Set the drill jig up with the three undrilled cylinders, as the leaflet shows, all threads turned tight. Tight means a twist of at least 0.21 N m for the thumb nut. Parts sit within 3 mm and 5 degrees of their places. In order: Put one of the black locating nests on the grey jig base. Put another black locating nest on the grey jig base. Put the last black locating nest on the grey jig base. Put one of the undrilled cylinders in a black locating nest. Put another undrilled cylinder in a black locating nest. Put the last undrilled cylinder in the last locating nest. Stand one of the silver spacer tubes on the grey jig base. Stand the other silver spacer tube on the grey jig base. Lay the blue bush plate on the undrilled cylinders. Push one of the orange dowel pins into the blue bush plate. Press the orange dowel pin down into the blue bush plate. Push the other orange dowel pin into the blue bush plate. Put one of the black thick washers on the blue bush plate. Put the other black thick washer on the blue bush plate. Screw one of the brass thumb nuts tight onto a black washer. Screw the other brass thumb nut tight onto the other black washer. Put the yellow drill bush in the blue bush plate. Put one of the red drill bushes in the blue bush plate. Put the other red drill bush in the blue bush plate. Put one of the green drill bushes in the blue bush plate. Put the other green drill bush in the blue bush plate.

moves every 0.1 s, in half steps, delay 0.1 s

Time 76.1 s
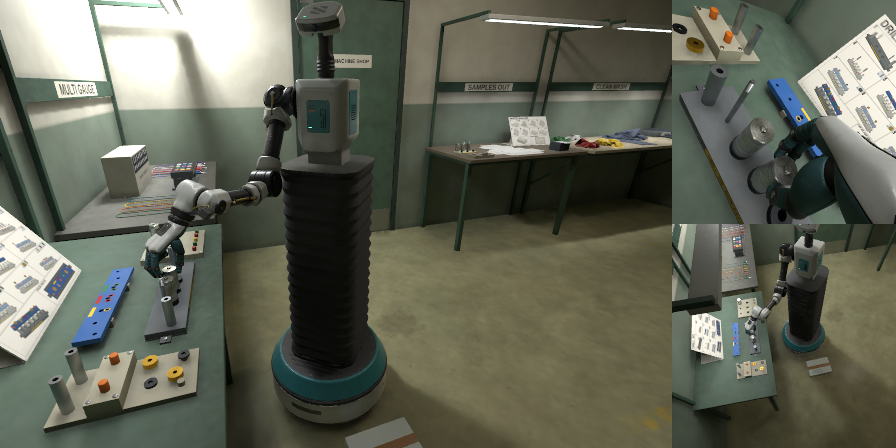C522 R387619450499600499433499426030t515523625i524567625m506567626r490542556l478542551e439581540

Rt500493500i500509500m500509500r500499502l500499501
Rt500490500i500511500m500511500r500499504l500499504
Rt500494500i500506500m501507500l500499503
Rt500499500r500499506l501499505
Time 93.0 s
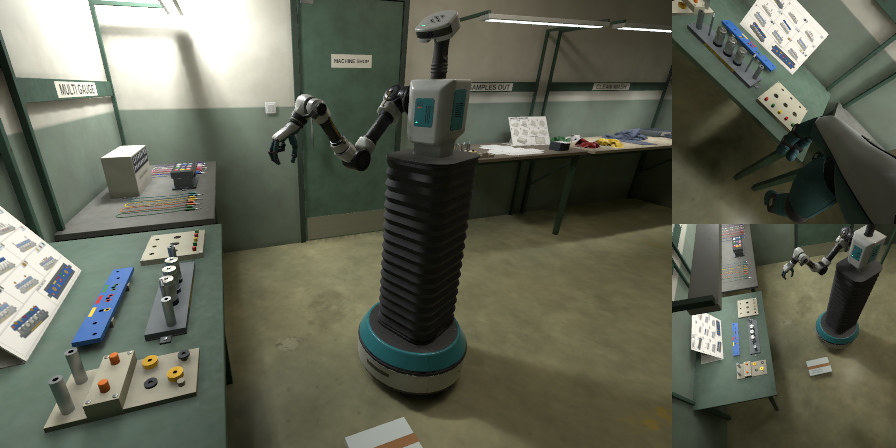C522 R454566569500600500412500453045t515517624i523576625m506577625r490540566l479539560e523572608

B484512489
B489508492
hold
B498504498
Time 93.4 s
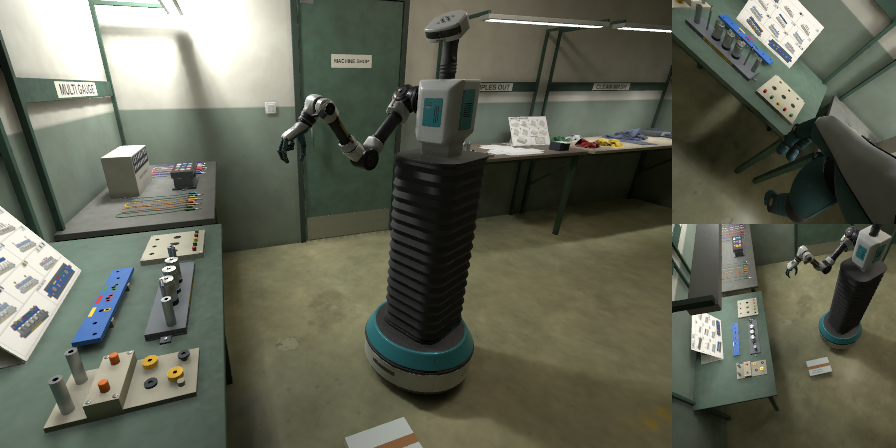C522 R460566575500600500410500456045t515517624i523576625m506577625r490540566l479539560e532573612

B499509498
B497518496
B495526494
B493534492
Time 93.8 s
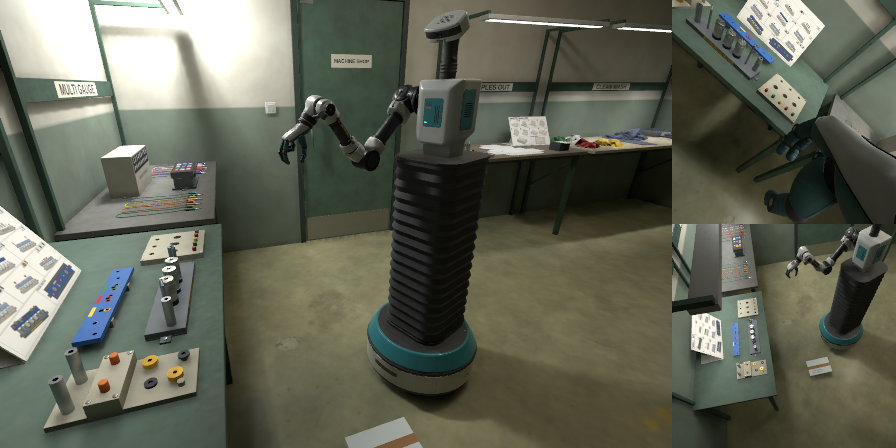C522 R461567574500600500410500457045t515517624i523576625m506577625r490540566l479539560e535572610

B492540490
B490546488
R500498500 B490550487
B489554486
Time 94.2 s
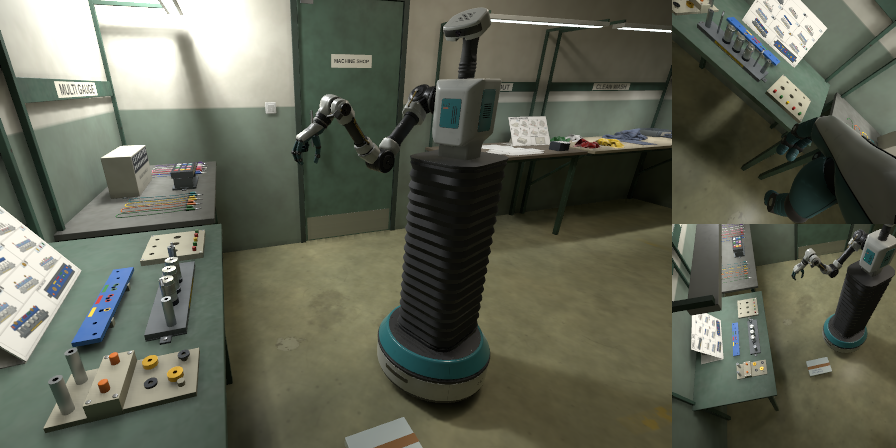C522 R477566566500600500409500459045t515517624i523576625m506577625r490540566l479539560e548572602

B489558485
B488561485
B488562485
B488562484
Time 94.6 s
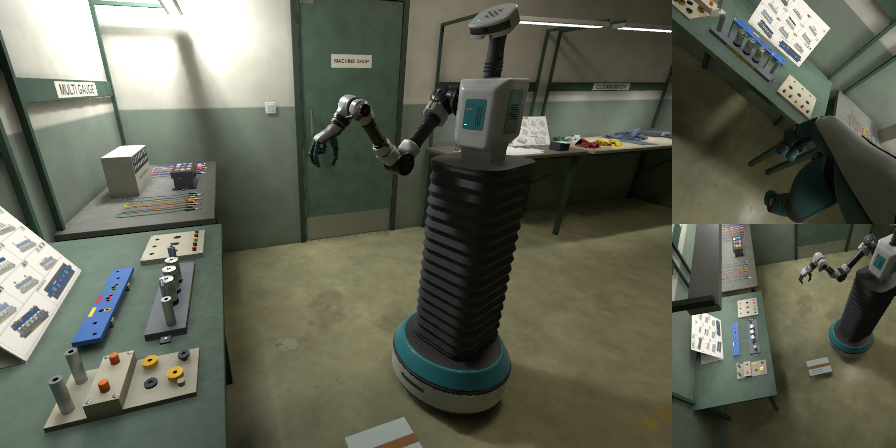C522 R494566557500600500407500463045t515517624i523576625m506577625r490540566l479539560e566572590

B488561484
B488559485
B489557486
B490552487
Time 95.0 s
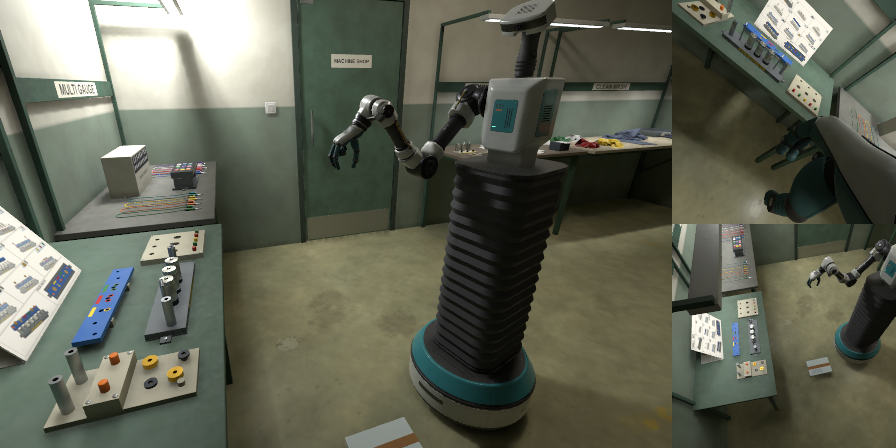C522 R512566546500600500405500468045t515517624i523576625m506577625r490540566l479539560e585572576

B491547488
B491542489
B493536491
B494529493
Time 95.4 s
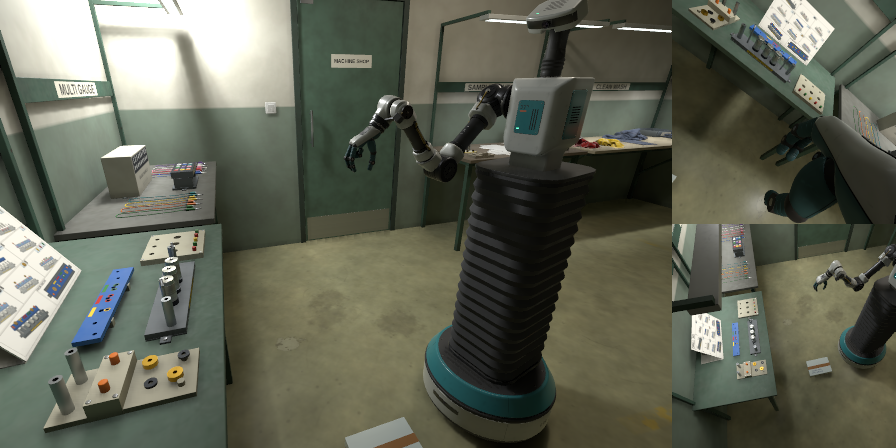C522 R525566537500600500404500471045t515517624i523576625m506577625r490540566l479539560e600572565

B496521495
B497514496
hold
B501505499
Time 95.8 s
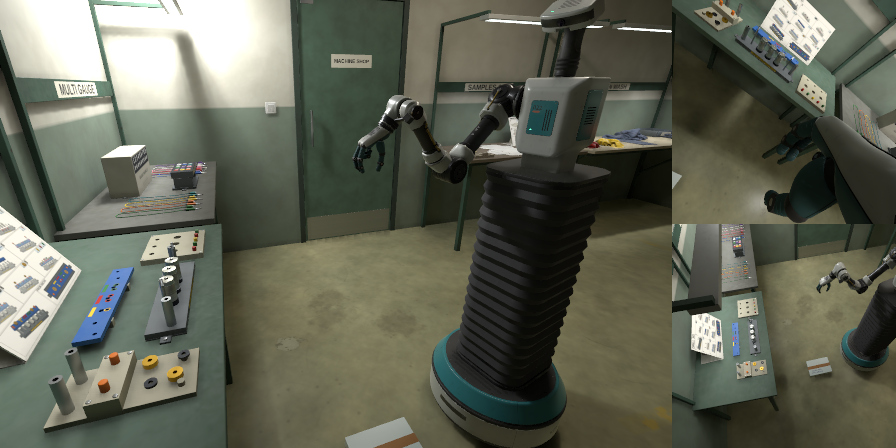C522 R530566533500600500404500472045t515517624i523576625m506577625r490540566l479539560e607572559

B504511498
B508520496
B512529494
B515538492
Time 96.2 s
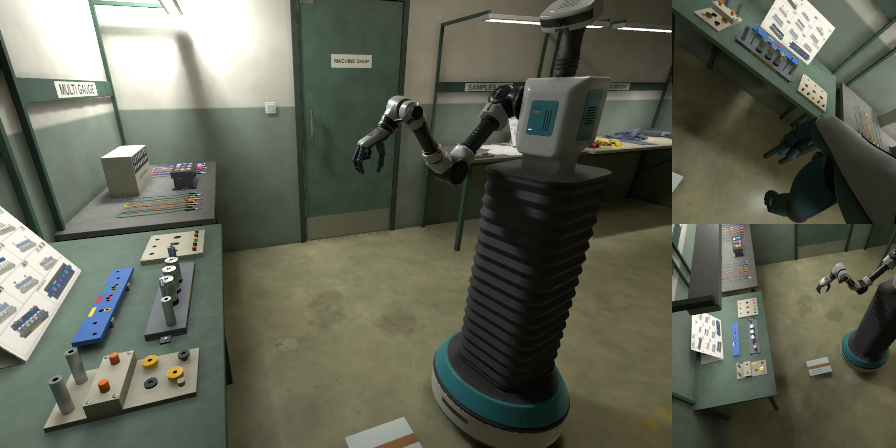C522 R530567532500600500404500473045t515517624i523576625m506577625r490540566l479539560e608572555

B518545491
B520552489
B522556488
B524561487
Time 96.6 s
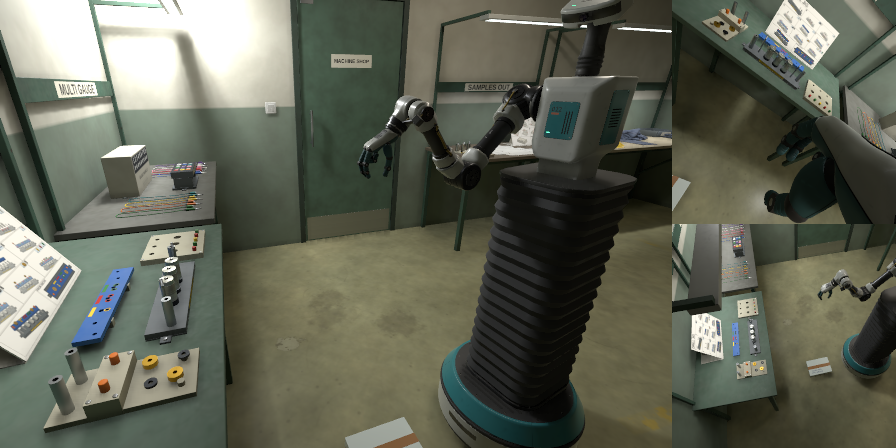C522 R534566515500600500403500475045t515517624i523576625m506577625r490540566l479539560e612572537

B526563487
B527566486
B528568486
B527569486
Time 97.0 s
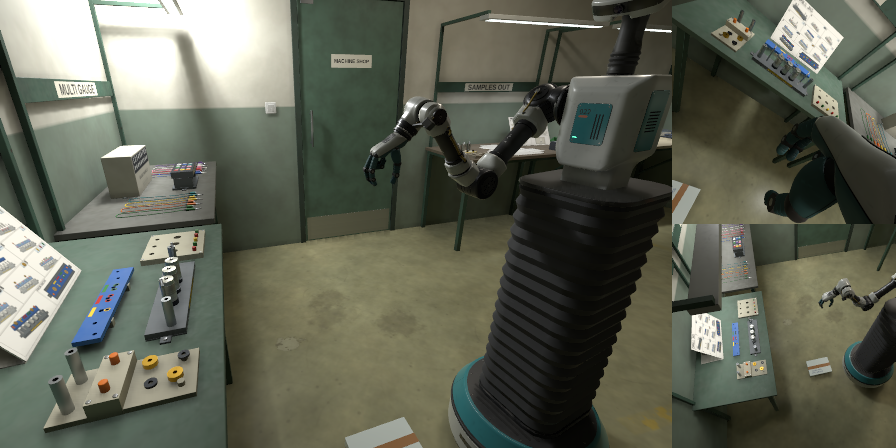C522 R537566491500600500402500479045t515517624i523576625m506577625r490540566l479539560e615572513

B527567486
B526565486
B524561487
B522557488
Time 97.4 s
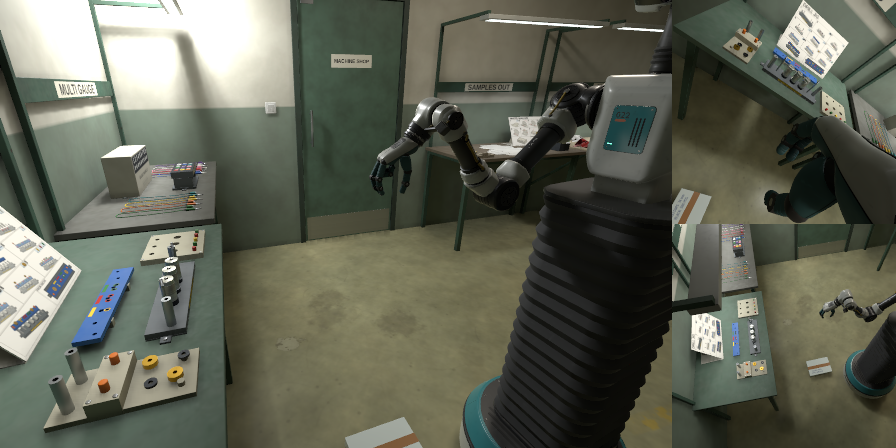C522 R539566467500600500401500483045t515517624i523576625m506577625r490540566l479539560e618572486

B520550490
B518545491
B515539492
B512530493
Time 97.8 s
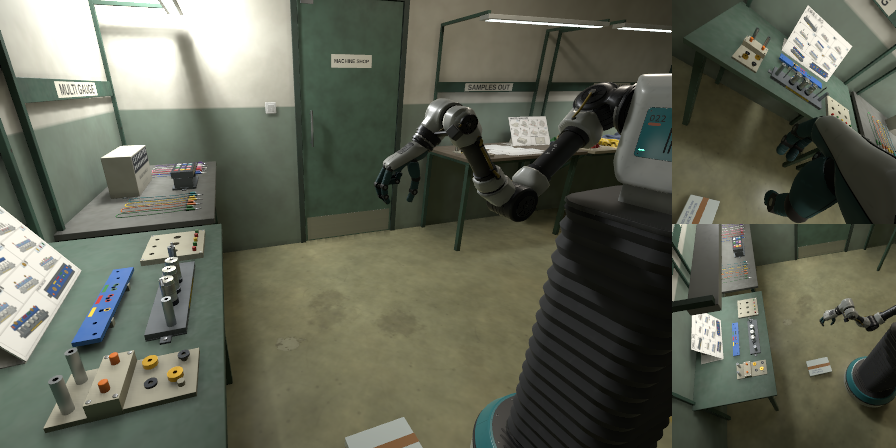C522 R540566450500600500401500486045t515517624i523576625m506577625r490540566l479539560e620573466

B509522495
B505513497
hold
B504501500
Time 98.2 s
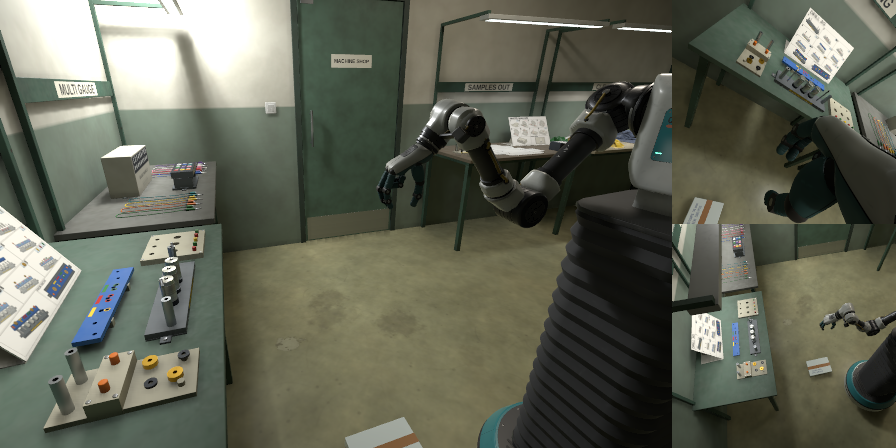C522 R541566442500600501401500488045t515517624i523576625m506577625r490540566l479539560e621573456

B509503499
B515506497
B521509496
B527511496
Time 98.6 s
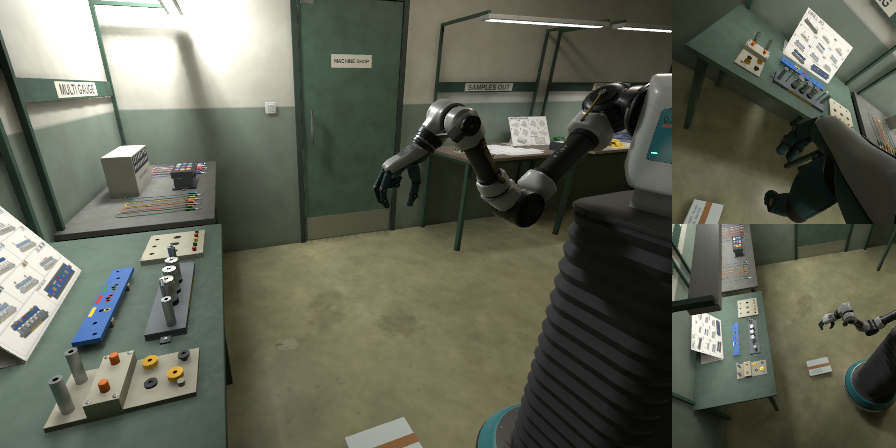C522 R538566442500600500401500488045t515517624i523576625m506577625r490540566l479539560e618572454

B532513495
B536514493
B539516492
B543517492
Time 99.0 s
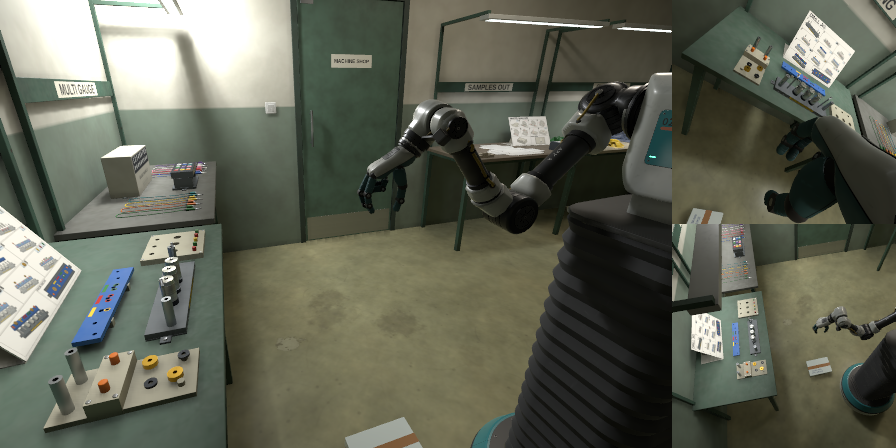C522 R527566433500600500401500490045t515517624i523576625m506577625r490540566l479539560e609572445

B546518492
B549519492
B550520491
B550520491
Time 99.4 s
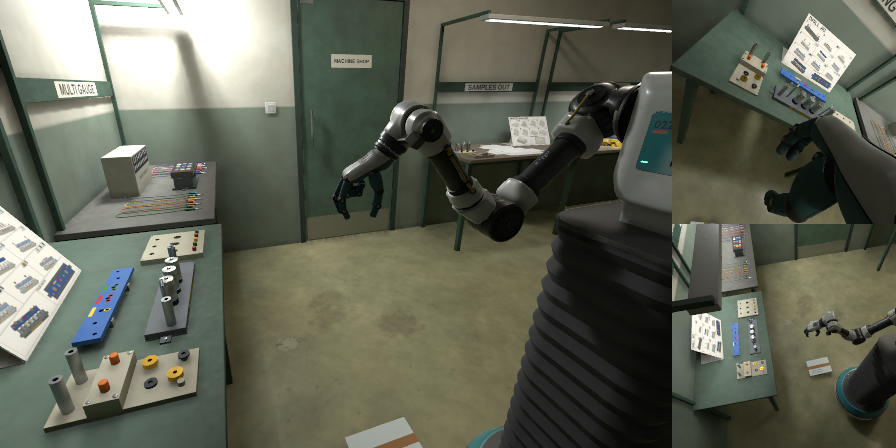C522 R512566423500600500400500492045t515517624i523576625m506577625r490540566l479539560e595572433

B551521491
B549520492
B548519492
B546518492
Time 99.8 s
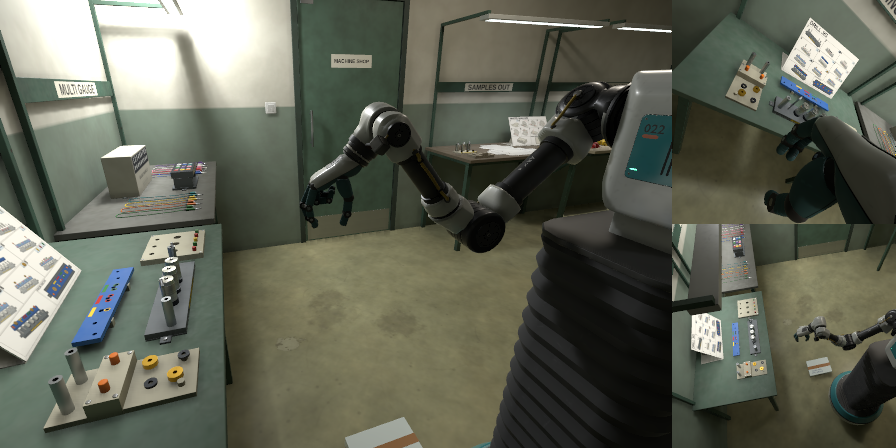C522 R495566412500600500400500495045t515517624i523576625m506577625r490540566l479539560e579572421

B543517492
B539516493
B536514494
B532513494
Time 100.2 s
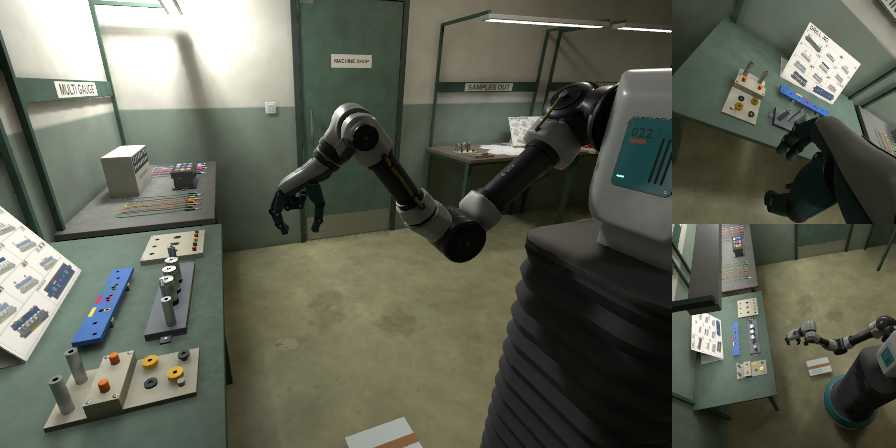C522 R481566404500600500400500497045t515517624i523576625m506577625r490540566l479539560e564573410

B527511495
B521509496
B515506498
B509503498
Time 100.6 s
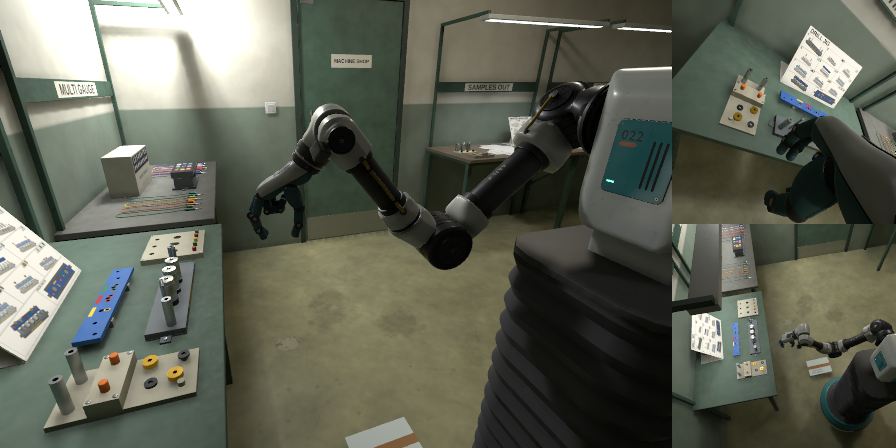C522 R473566399500600500400500498045t515517624i523576625m506577625r490540566l479539560e555573403

B504501499
B504500499
B507499499
B513498498
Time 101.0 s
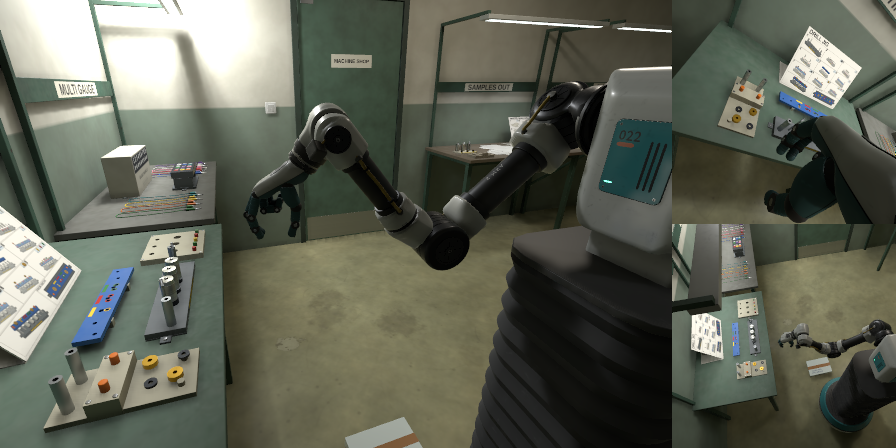C522 R472566399500600500400500498045t515517624i523576625m506577625r490540566l479539560e553573402

B519498498
B525497497
B529497496
B533496495
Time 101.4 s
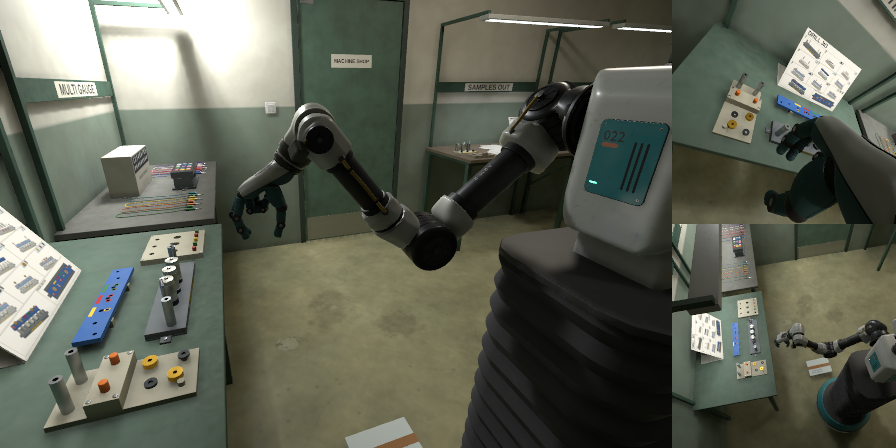C522 R463566398500600500400500499045t515517624i523576625m506577625r490540566l479539560e546572401

B537496494
B541495494
B544494493
B546494493
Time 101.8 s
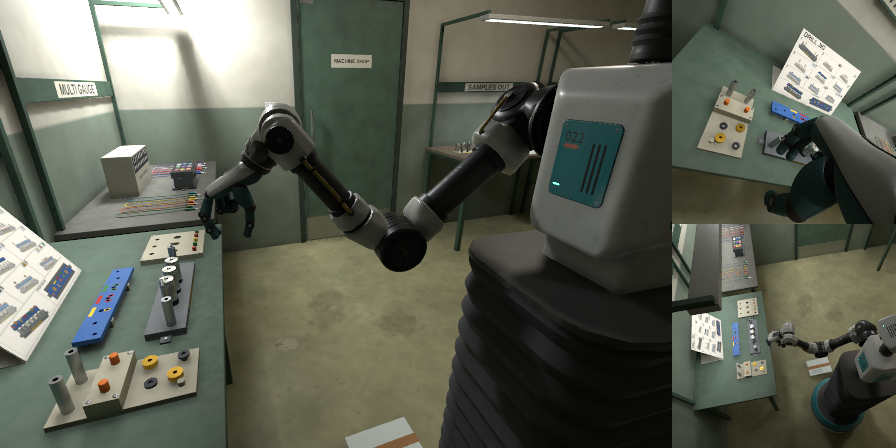C522 R448566398500600500400500501045t515517624i523576625m506577625r490540566l479539560e531572400

B548494493
B549494493
B551494493
B551494493
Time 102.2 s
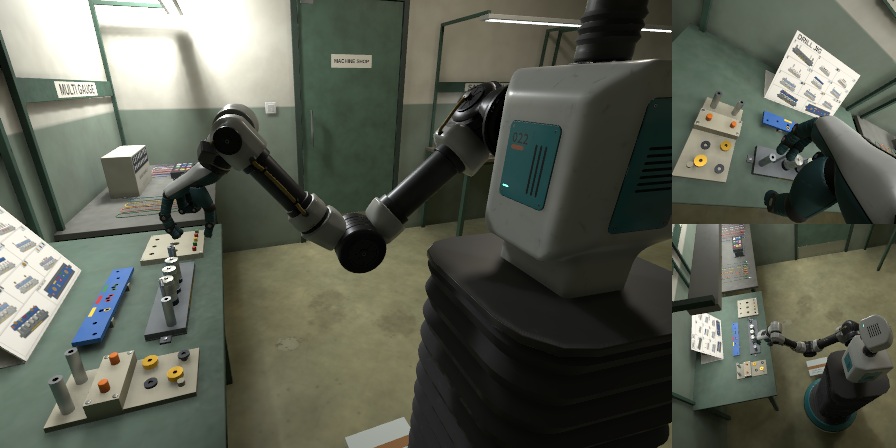C522 R428566399500600500400500503045t515517624i523576625m506577625r490540566l479539560e512572399

B550494492
B549494492
B547494493
B546494494
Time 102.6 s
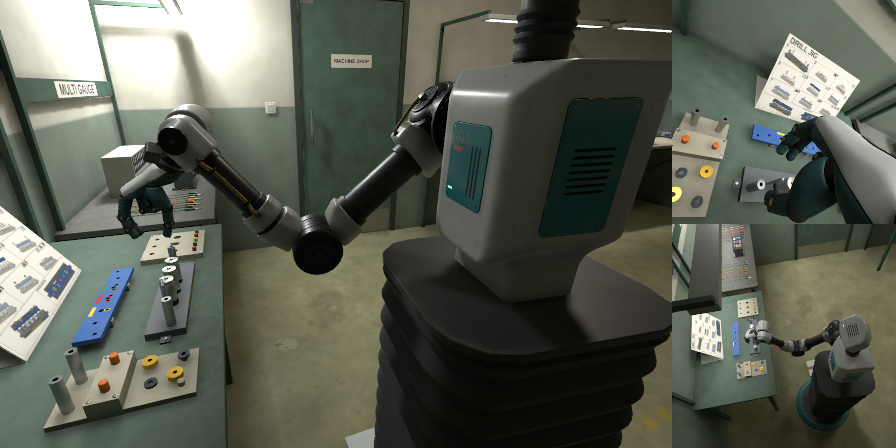C522 R408566400500600500400500505045t515517624i523576625m506577625r490540566l479539560e492572398

B542495494
B539495494
B535496495
B531496496
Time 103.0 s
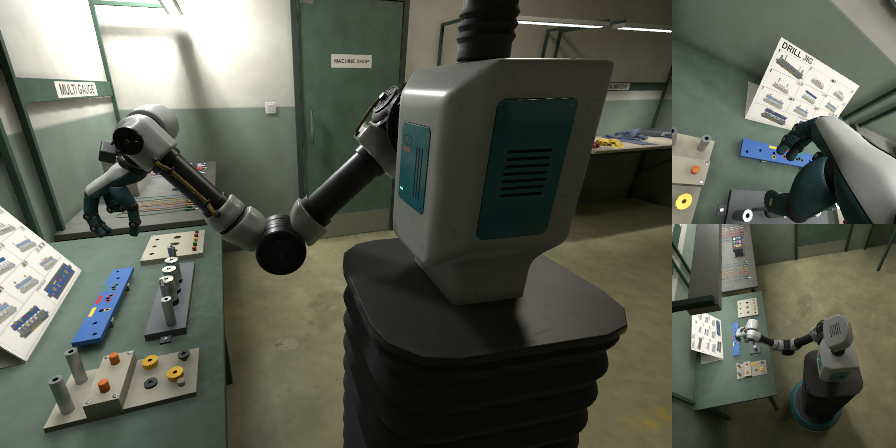C522 R392566401500600500400500507045t515517624i523576625m506577625r490540566l479539560e475573398

B526497496
B520497497
B515498497
B510499498
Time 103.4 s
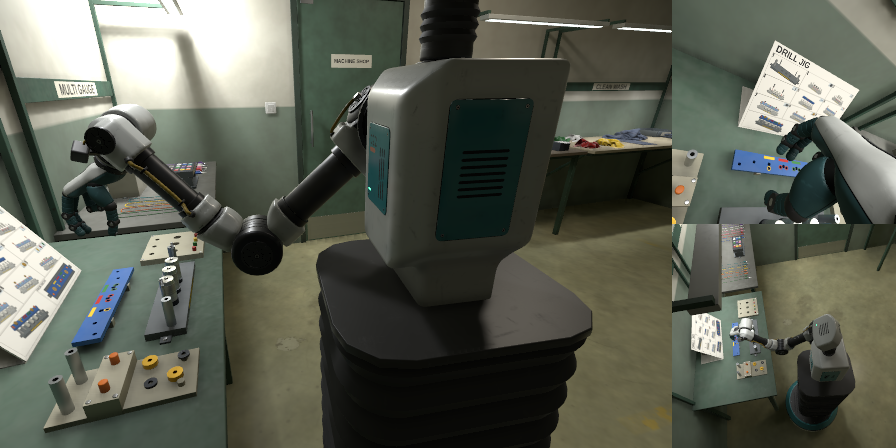C522 R383566402500600500400500508045t515517624i523576625m506577625r490540566l479539560e464573398

B505500499
hold
hold
hold
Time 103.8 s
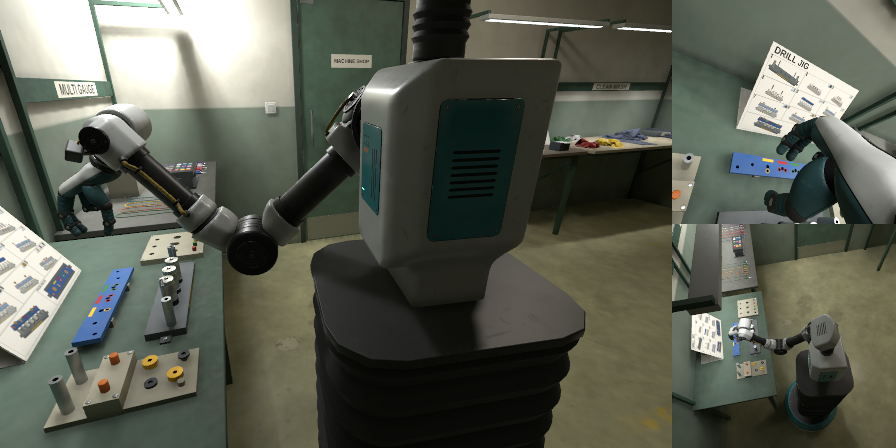C522 R380566402500600500400500508045t515517624i523576625m506577625r490540566l479539560e461573398

hold
hold
hold
hold
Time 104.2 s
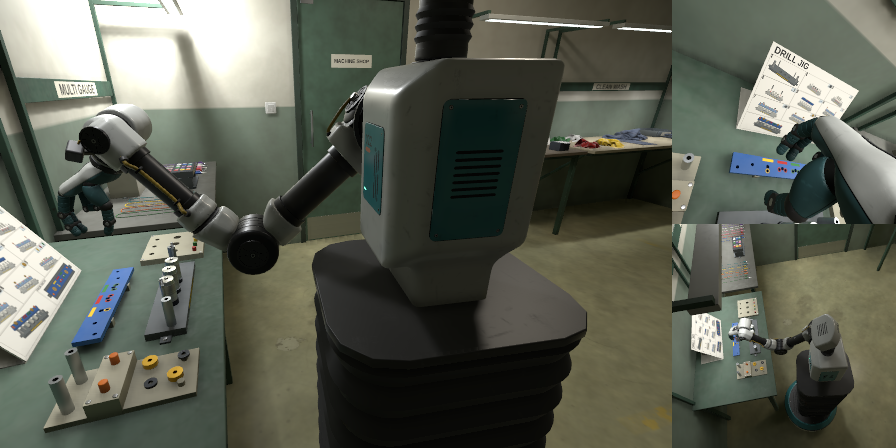C522 R380566402500600500400500508045t515517624i523576625m506577625r490540566l479539560e461572398

hold
R504496498
R504502498
R502516499e500518504
R502532499e499536503
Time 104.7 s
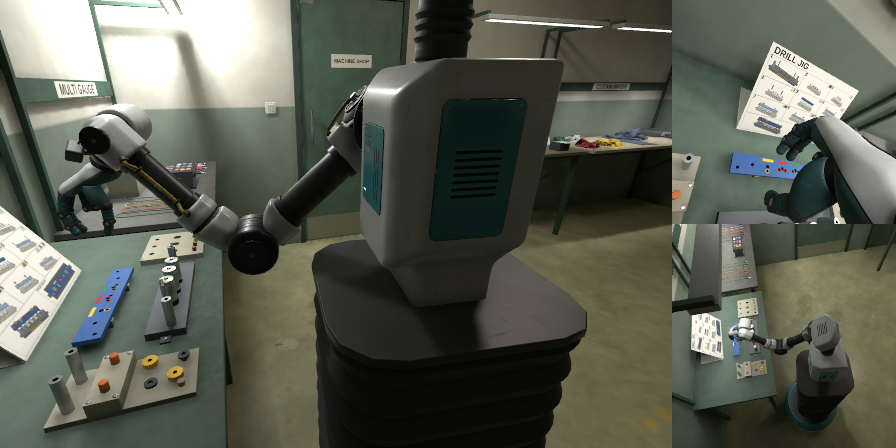C522 R380566402500600500400500508045t515517624i523576625m506577625r490540566l479539560e461573398

R504550498e499552503
R503556496e502556504
R503550496e501552502
R501546497e499548503
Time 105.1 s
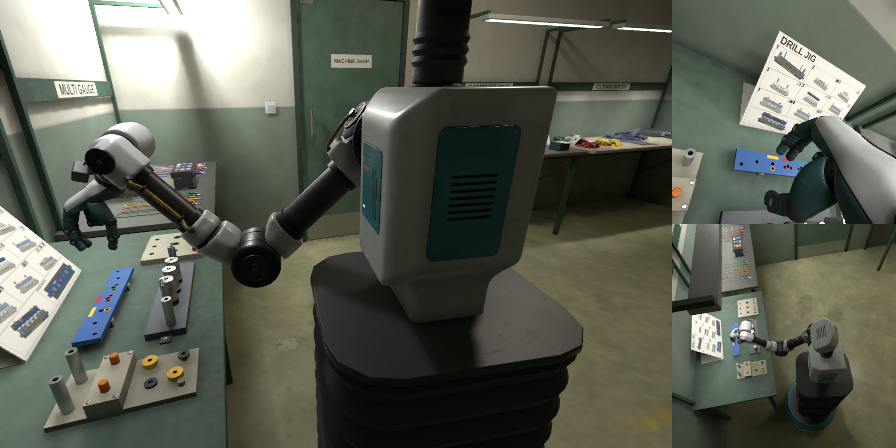C522 R380576402500600500400500508045t515517624i523576625m506577625r490540566l479539560e462581398

R502540499e497546504
R502538499e495544503
R504536498e495546503
R504540498e495548503
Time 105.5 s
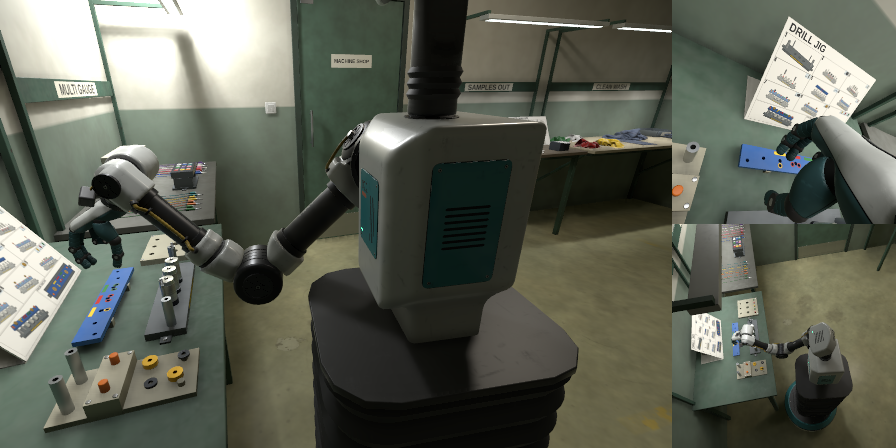C522 R380585402500600500400500508045t515517624i523576625m506577625r490540566l479539560e462591398

R504538498e495548503
R504532498e490544503
R504520498e487536502
hold
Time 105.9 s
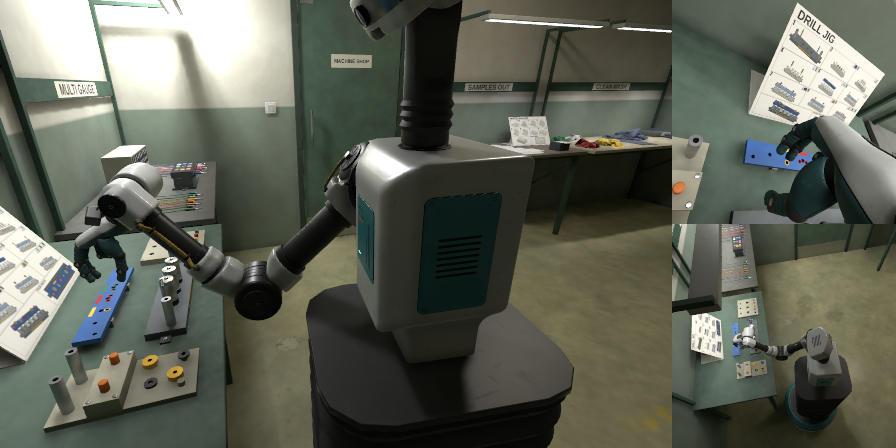C522 R380593402500600500400500508045t515517624i523576625m506577625r490540566l479539560e461600398

hold
hold
hold
hold
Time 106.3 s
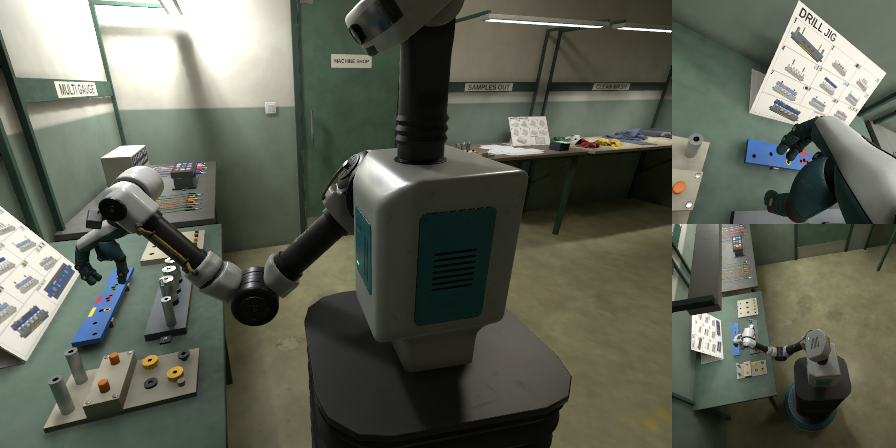C522 R380595402500600500400500508045t515517624i523576625m506577625r490540566l479539560e460602398

R500500496t500501500i500499500m500499500
R498506483500494500500t500505500i500495500m500495500
R494512465500488500500
R491522444500478500500t501505500i500498500m500498500
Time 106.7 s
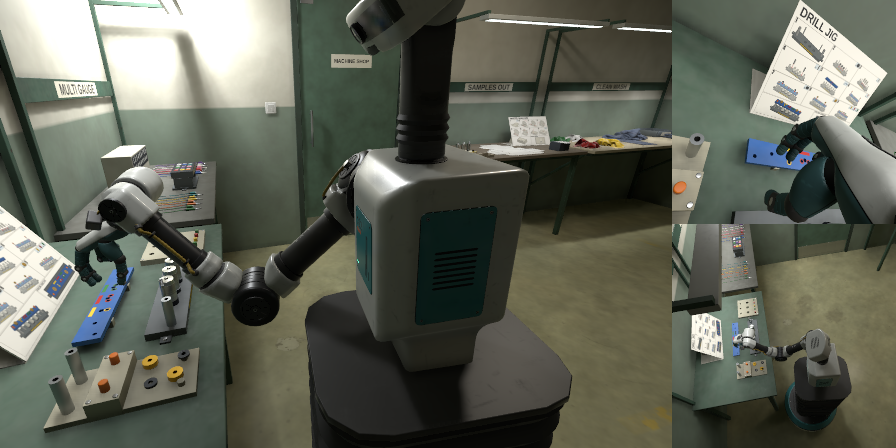C522 R380595402500600500400500508043t515518624i523576625m506576625r490540566l479539560e460602397

R486528427500472500500t501515497i500494499m500493498r500500498l500501498
R485536416500468500500t501505499i500497500m500497499r499500500l500500499
R484540408500466500500t500496500i500501500m501500500r500500501l501500500
R485540414500468500500
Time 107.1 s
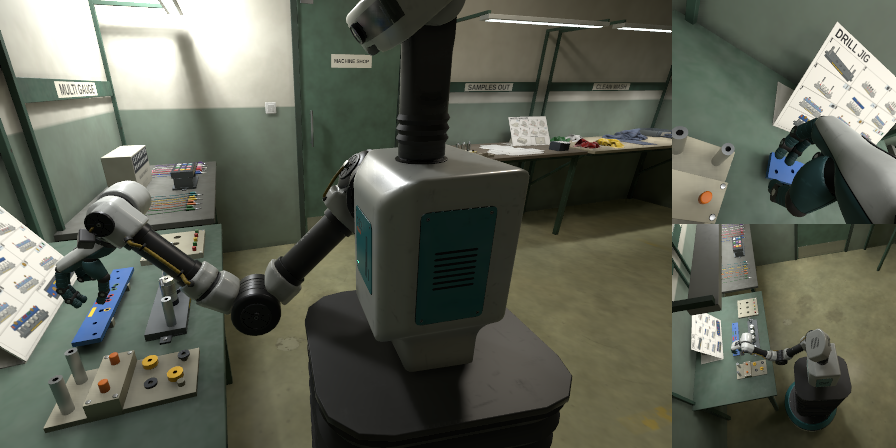C522 R377601389500600500401500490023t516530623i523568625m506569624r490540565l478539559e462603389

R486540427500470500500m500502501l500500501
R491538455500480500500
R498536479498490501500
R502522495
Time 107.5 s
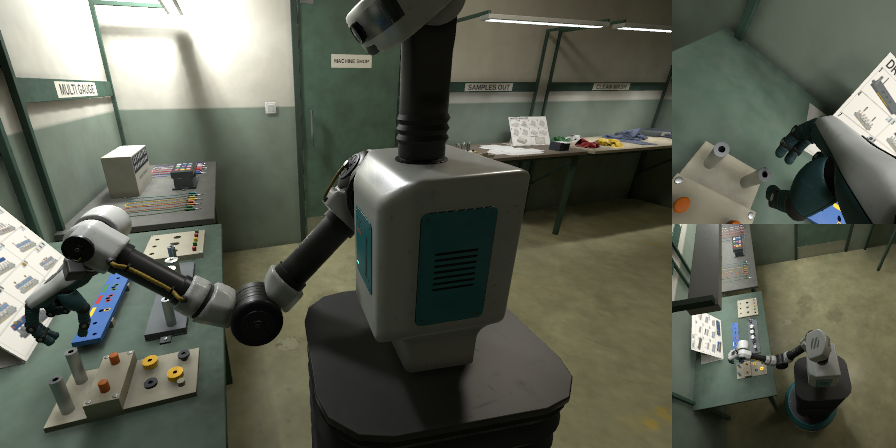C522 R374608375501600500404501472034t515522624i523572625m506571625r490540566l479539560e463602382

hold
R502498499501500502500
hold
hold
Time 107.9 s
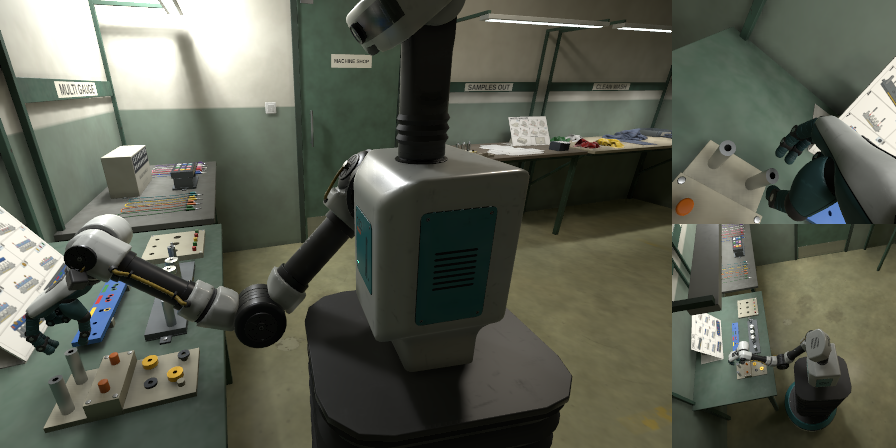C522 R374612374500600500405500469034t515522624i523572625m506571625r490540566l478539560e465603383

R504508498
R504522500
R504530500
R503526501
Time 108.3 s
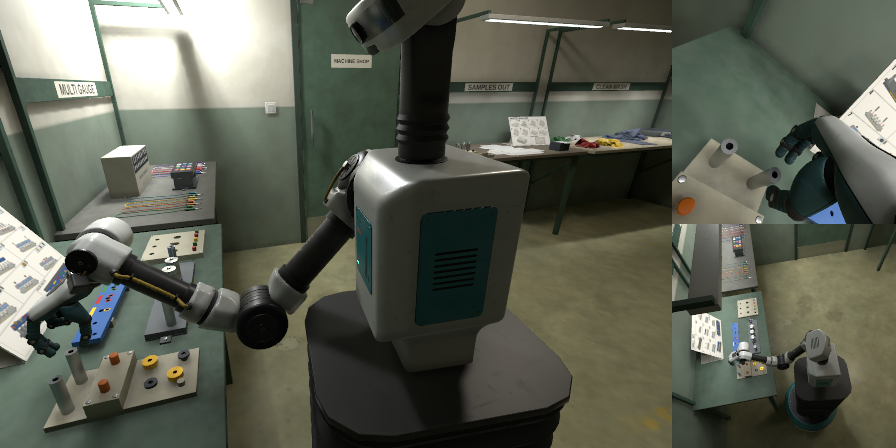C522 R374614374500600500405500469034t515522624i523572625m506571625r490540566l478539560e466604383

R502520499
R502516499
hold
hold
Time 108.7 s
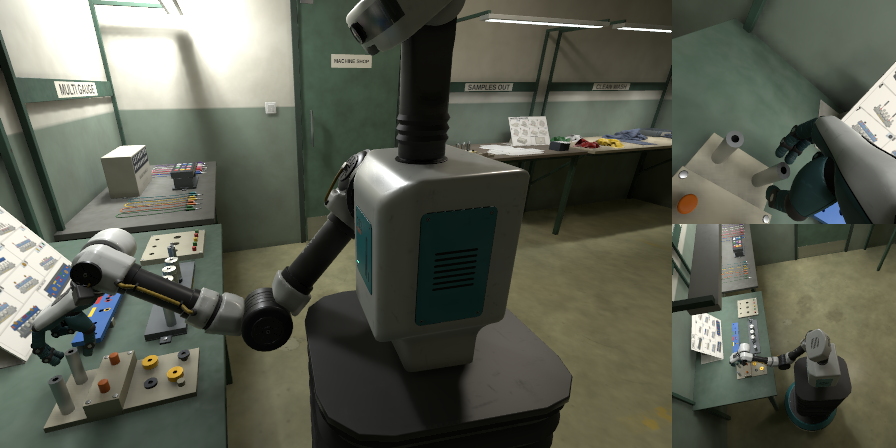C522 R374620374500600500405500469034t515522624i523572625m506571625r490540566l478539560e467606384

hold
Rt500504501i500496501m500495500
hold
Rt500504500i500495500m500495500
R503498496t500505500i500493500m500495500
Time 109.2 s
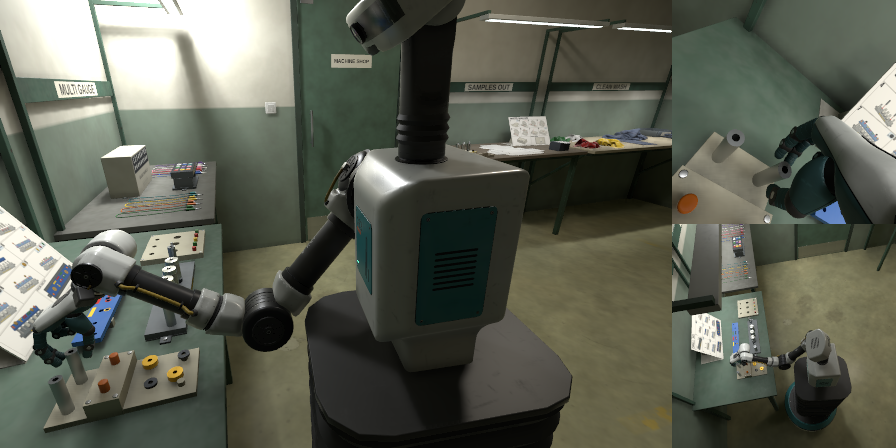C522 R374620374500600500405500469029t515525625i523569626m506568625r490540566l478539560e468606384

Rt500505500i500493500m500495500
Rt500505500i500494500m500495500
Rt500505500i500493500m500495500
R502496499t500503500i500493500m500495500
